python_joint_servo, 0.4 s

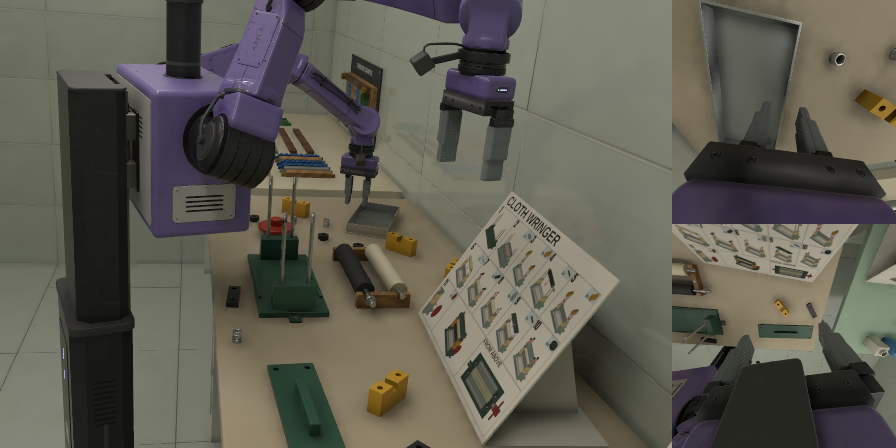R joints 160 -17 -64 105 56 -99 -36, 326 -488 388, 0 0 -100, 0 -100 0, 94. L joints 115 24 19 65 -15 -66 75, 615 337 61, -1 -1 -100, -77 63 0, 36. Torso joints 757. Base. Camera -276 -1257 605, 44 84 -32, 90 -44 8
right.servo_j([2.796, -0.299, -1.119, 1.833, 0.973, -1.724, -0.629])
right.gripper.move(0.094)
left.servo_j([2.000, 0.416, 0.328, 1.127, -0.259, -1.146, 1.305])
left.gripper.move(0.036)
torso.move(0.757)
base.move(0.000, 0.000, 0.000)

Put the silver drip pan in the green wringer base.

left.servo_j([1.990, 0.414, 0.326, 1.119, -0.260, -1.136, 1.305])
